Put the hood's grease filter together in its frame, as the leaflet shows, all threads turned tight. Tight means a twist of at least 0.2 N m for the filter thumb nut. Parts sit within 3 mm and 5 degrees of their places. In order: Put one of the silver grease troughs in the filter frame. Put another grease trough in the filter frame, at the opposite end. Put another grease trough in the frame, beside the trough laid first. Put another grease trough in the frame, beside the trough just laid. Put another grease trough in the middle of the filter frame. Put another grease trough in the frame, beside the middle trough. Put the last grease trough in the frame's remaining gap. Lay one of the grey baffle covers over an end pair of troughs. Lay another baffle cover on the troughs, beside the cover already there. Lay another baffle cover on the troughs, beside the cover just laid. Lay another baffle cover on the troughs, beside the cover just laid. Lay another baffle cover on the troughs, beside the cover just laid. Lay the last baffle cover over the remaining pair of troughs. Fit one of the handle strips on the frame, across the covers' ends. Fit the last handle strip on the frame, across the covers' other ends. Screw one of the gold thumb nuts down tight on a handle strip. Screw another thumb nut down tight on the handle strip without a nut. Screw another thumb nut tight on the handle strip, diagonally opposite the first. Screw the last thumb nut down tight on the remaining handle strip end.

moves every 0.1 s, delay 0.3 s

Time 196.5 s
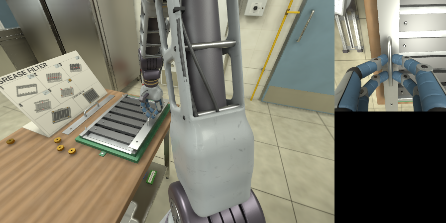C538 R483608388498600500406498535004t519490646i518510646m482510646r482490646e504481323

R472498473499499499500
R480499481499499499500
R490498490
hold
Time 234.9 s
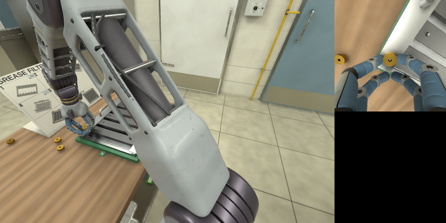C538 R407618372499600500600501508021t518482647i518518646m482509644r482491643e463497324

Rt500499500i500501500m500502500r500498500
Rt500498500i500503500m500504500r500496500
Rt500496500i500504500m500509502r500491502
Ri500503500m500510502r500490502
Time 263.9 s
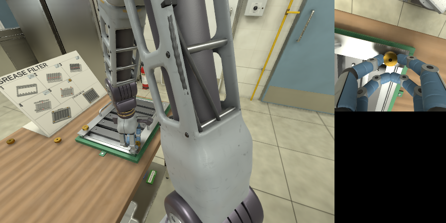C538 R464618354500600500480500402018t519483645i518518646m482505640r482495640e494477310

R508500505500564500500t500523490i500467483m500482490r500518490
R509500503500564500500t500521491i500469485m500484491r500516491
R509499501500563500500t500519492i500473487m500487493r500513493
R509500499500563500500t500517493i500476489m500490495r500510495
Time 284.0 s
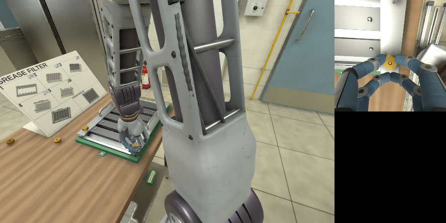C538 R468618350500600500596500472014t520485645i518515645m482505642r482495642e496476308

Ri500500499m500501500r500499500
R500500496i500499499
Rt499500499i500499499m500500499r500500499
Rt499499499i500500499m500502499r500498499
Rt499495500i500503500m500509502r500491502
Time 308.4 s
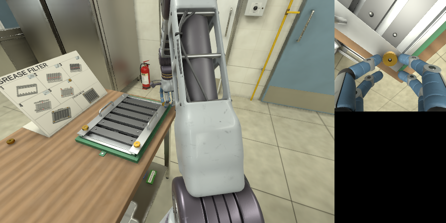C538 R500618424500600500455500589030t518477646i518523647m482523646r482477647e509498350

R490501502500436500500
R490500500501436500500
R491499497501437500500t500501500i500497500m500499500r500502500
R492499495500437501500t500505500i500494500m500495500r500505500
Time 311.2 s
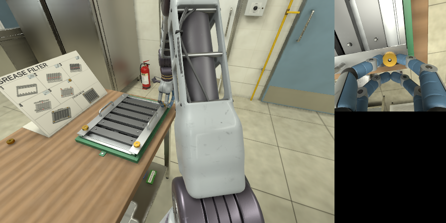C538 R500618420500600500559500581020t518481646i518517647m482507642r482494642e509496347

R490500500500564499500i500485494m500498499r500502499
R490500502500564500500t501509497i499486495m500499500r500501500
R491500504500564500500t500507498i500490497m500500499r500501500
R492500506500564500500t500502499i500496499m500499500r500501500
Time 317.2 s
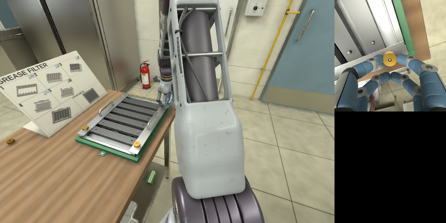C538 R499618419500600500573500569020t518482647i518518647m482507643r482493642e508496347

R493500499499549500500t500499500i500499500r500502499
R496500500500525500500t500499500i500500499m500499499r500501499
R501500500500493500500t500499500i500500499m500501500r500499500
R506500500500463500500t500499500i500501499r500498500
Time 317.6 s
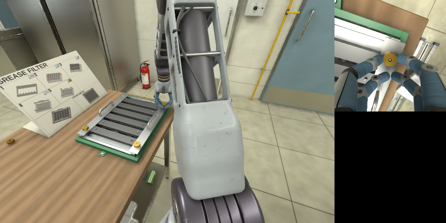C538 R495618418500600500599500488022t518481647i518519647m482508643r482492643e507496346

R509500501500443500500t500495500i500504500m500506501r500494501
R509500503500436500500t500497500i500505500m500510502r500490502
R507500503500449500500i500503500m500511503r500489503
R504500502500473500500i500500499m500509503r500491503
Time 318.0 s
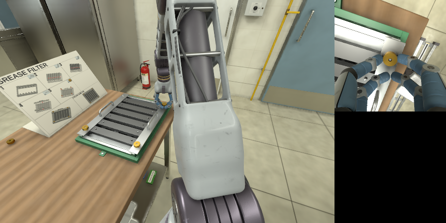C538 R496618418500600500600500509025t518479647i518521647m482509643r482491643e507496346

Ri500499500m500506502r500494502
hold
Rm500502500
Rt500503499i500499500m500498500r500502500
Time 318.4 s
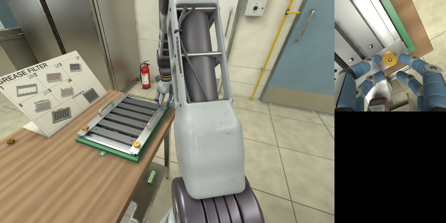C538 R499618419501600500579500562031t518477647i518524646m482520646r482480646e508496347

Rt500506499i500495500m500495500r500505500
R501500499500501500500
Rt500505500i500495500m500495500r500505500
R500500500500501500500t501500500i500499500m500498500r500502500
R500500500500501500500t500514494i500481492m500482492r500518492
R500500500500502500500t500526487i500463480m500465480r500534480
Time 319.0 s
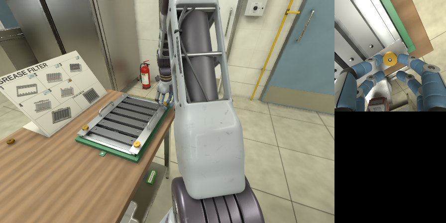C538 R499618419501600500579500561024t518480646i518520647m482518647r482482647e508496347

Rt500535479i500453467m500458469r500542469
R500500500500503500500i500454469m500467476r500533476
R498499499500514500500t499535480i500454469m500467476r500533476
R497499498500526500500
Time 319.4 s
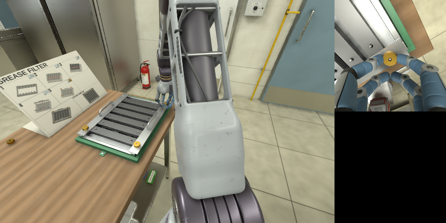C538 R499618418501600500580500560020t519482646i518518646m482505642r482494642e508496347

R496499498500533500500
R495499498500535500500
R495499499500535500500
R496499499500533500500
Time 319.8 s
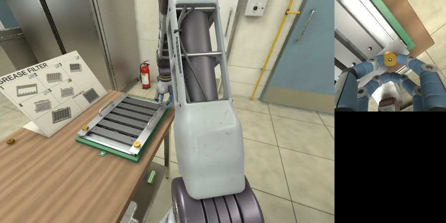C538 R498618418500600499590500544018t518483645i518517646m482504641r482495641e508496346

R497499500500522500500
hold
hold
hold
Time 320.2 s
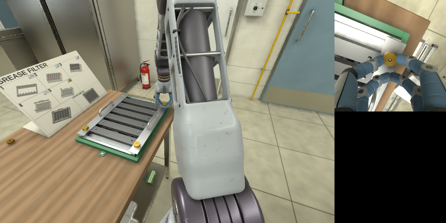C538 R496618418500600499600500498018t517483645i518517646m482504641r482495641e507496346

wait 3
R501498500
Rt503534480i499454468
Ri499454468
Ri499454469
Rt501534480i499454469
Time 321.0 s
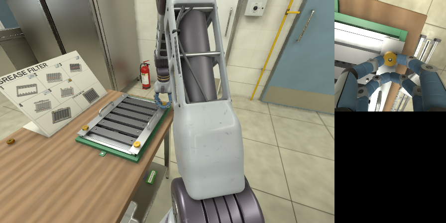C538 R496618418500600499600500491018t516483645i518517646m482504641r482495641e507496346

R499499501501509500500i498454469
R497499501501523500500i498454469
R497498501500526500500i498454469
R498498501500516500500i498454469
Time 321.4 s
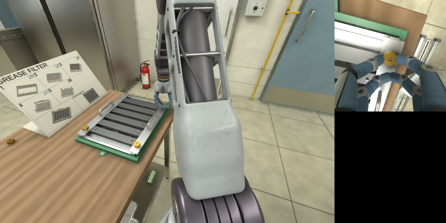C538 R496618417500600499600500491018t518483645i518517646m482504641r482495641e507496346

R500499500500506500500i498454469
Ri498454468
Ri498454468
Rt501527486i498463479m500474483r500526483
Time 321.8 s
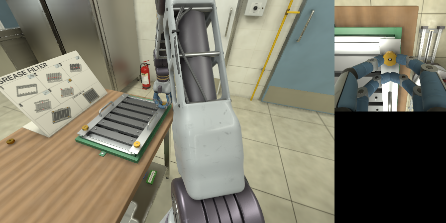C538 R495618418500600499594500466018t517483645i518517646m482504641r482495641e506496346

R501499500500500500500t500510496i499486495m500490495r500510495
R501499500500499500500t500499500i500500501m500499500r500501500
R501499500500498500500i500501500m500501500r500499500
R501499500500498500500t501500500
R500500500500498500500t500500499i500500499m500500499r500500499
R500499500500498500500t500498499i500502499m500502499r500498499
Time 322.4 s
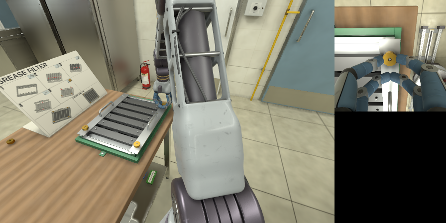C538 R495618418500600499594500467020t517481646i518518646m482505642r482494642e506496346

R500491499t501496500i500505500m500508502r500492502
R499481499500498500500t501497500i500503500m500509503r500491503
R491469496500493500500t501496501i500504501m500512504r500489504
R480466492499486500500t500498501i500502501m500510503r500491503
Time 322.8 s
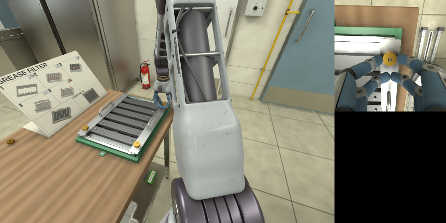C538 R495618418500600499595500470024t517479646i518520646m482507642r482492642e506496346

R462473485497474500500t500500501m500508502r500492502
R448488480496464500500
R439497477495458500500
R439499475495457499500m500502500r500498500
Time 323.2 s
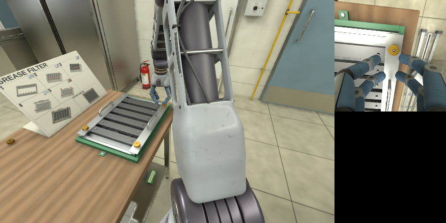C538 R491607416500600499598500480033t518475646i518524647m482519646r482481645e506491341

R438501475495457499500t500499500
R438500475496457498500
R438500476496457498500
R439500474496457497500
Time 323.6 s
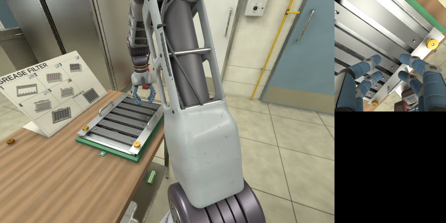C538 R469604407503600494594499534032t518476647i518525647m482523647r482476646e495491337

R439501474497457496500
R438500474498457496500
R438501475499457496500
R439500474499457496500
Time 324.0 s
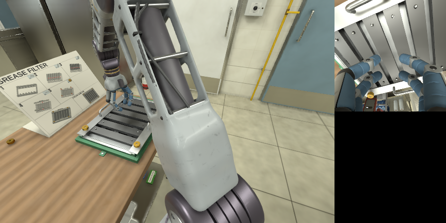C538 R444604397512599492558500582033t518475647i518525647m482524647r482476646e480494334

R439501474500457496500
R439501474500457496500
R439501474501457496500
R439500474502458497500
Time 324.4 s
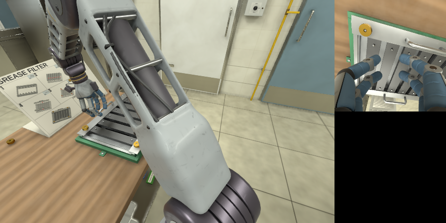C538 R419604387521598500500499600033t518475647i518525647m482524647r482476646e465499328

R440500474503458497500
R440501474504457497500
R440501473504457498500
R440500474504457499500
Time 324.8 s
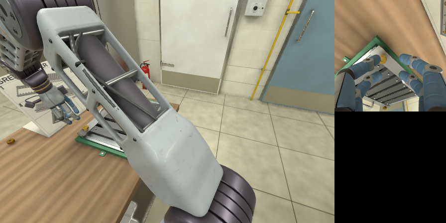C538 R394604377523596515443500583033t518475647i518525647m482524647r482476646e451505320

R441500474504457499500
R440501476505457500500
R440505481505457501500
R441510488504457502500
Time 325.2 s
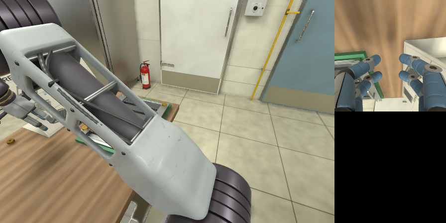C538 R369604367512594531407500536033t518475647i518525647m482524647r482476646e441510311

R446516500504460502500
R451520509504464503500
R462519513503472503500
R474514511502481502500
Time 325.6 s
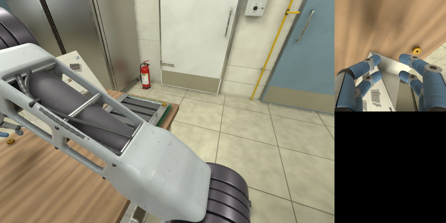C538 R344605360491592538403501476033t518475647i518525647m482524647r482476646e434518306

R487507507501490502500
hold
R500500501
hold
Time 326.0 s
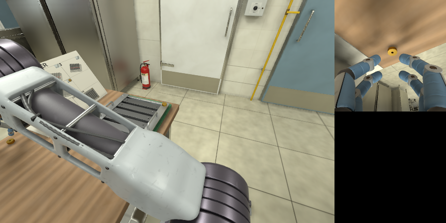C538 R327612363474590535420501440033t518475647i518525647m482524647r482476646e428529309

hold
hold
hold
hold
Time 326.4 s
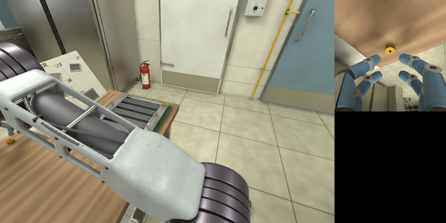C538 R326613364472590534422500437033t518475647i518525647m482524647r482476646e428530310

R500501500
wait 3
R495506506500497500500
R491513511500494500500
R489523513499494500500
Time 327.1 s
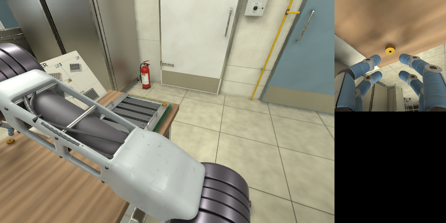C538 R326613364472590534422500437033t518475647i518525647m482524647r482476646e428530310

R491525509500495500500t500502500i500497500m500498500r500501500
R495524505500497500500t500506500i500494500m500495500r500504500
R498517502
R500510501t500505500i500495500m500495500r500504500
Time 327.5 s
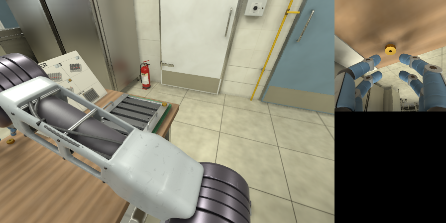C538 R323618367470590532426500433033t518475647i518525647m482524647r482476646e426536313

Rt500501500i500498499m500499500r500501500
R500501500t501510496i500485494m500486495r500513495
Rt501519492i500472487m500475489r500525489
Rt500521490i500470486m500474487r500526488
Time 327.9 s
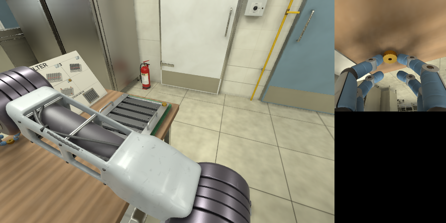C538 R322626368470590531428500431023t518481647i518520647m482520647r482479646e424542314

Rt500520492i500472488m500484493r500516494
Rt500516494i500478491m500493497r500507498
R500495500t500511496i500484494m500499500r500501500
R500488500t500509497i500487496m500502501r500497501
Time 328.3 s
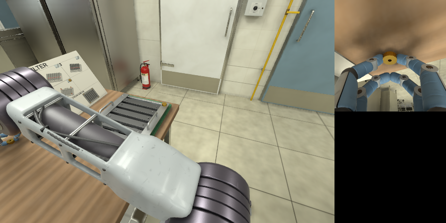C538 R322626368470590532428500431019t519482646i518517646m482505641r482494641e424542314

R500477500t500507498i500490497m500505502r500495502
R500465500t500505498i500493498m500506502r500494502
R506457492t500504499i500494499m500507503r500493503
R517457479i501495499r500494502
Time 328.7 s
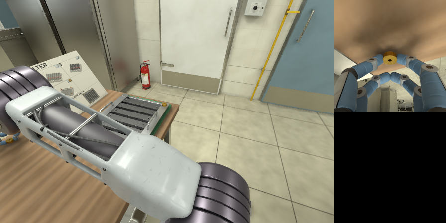C538 R322624368470590532428500431020t519482646i518518646m482506642r482493642e424541314

R529468466i501495499
R538483458500501499500t500504499m500502501
R546495469t500503499i501495499m500502501r500498501
R552499495i501496498m500503500
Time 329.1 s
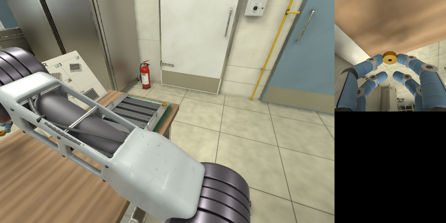C538 R325609365469590532428500431021t519481647i518519647m482513645r482486645e429529311

R553500524499502500500i501496499m500502500r500498501
R550501540t500502499i501496499m500502500
R547500546t500503499i501495499m500499500r500500499
R546500548500501499500t500504499i501492498m500498499r500502499
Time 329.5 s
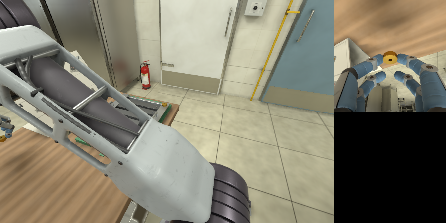C538 R342604354470590532427500431022t519481647i518519647m482515646r482483646e441508305

R545499548t500507498i501490496m500494498r500505498
R545500549t500508497i501489496m500494498r500506498
R546499549500501500500i501490497m500496499r500504499
R546500548500502500500t500506498i501492498m500499500r500501500
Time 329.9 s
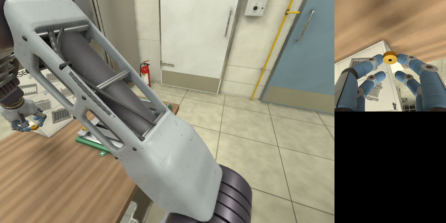C538 R362605371470590532426500433022t519481647i518519647m482516646r482483645e452500312

R545499548t500505499i501493498m500502501r500498501
R545500548501501499500t500504499i501494498m500504501r500496501
R546500548501502499500t500503499i501495498m500504501r500496501
R546500548i502496499m500504501r500496501
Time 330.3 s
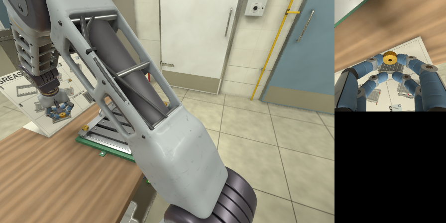C538 R381604391471590532425499434021t519482647i518519647m482511644r482488644e461497321

R545500548t500503499i501496499
R545500548500501500500t500504499i501495499m500501501r500499501
R546500548t500505498i501492497m500498499r500503499
R546500549500501500500t500506498i501491497m500497499
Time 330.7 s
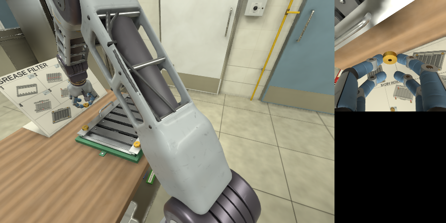C538 R399604410472590534424500435022t519481647i518519647m482515645r482484645e470497330

R544503547500502500500t500505498i501492497m500498499r500502499
R541508543i502493498
R534511535i502493498
R525511526i502492498m500499500r500501500
